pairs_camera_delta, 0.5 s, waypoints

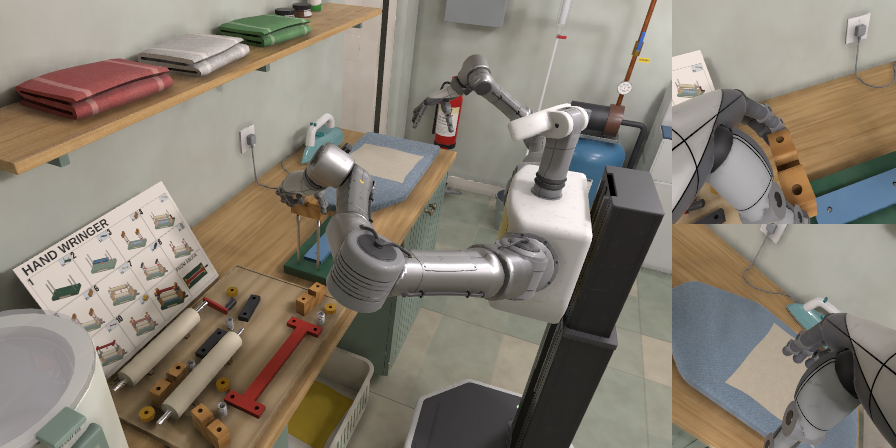R 335 -335 1720, -3 84 54, -93 -21 29, 104, tips 9 -10 133, 25 112 135, 7 113 135, -11 113 131. L -73 -52 1273, 15 56 81, 91 25 -34, 80, tips 11 -3 134, 26 -99 135, 7 -100 135, -11 -46 60. Base. Camera 1747, 3 -84 -54

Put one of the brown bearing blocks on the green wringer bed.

R: position x=+0 y=+0 z=+0 rotation rx=+0.1 ry=+0.0 rz=+0.0 | L: position x=+1 y=+11 z=+6 rotation rx=-0.2 ry=+0.2 rz=+0.3 grip=-15 thumb thumb_x=+1 thumb_y=-24 thumb_z=+0 index index_x=-1 index_y=+12 index_z=+0 middle middle_x=+0 middle_y=+12 middle_z=-1 ring ring_x=+0 ring_y=+0 ring_z=+0 | base forward=+0 left=-1 turn_left=+0.0
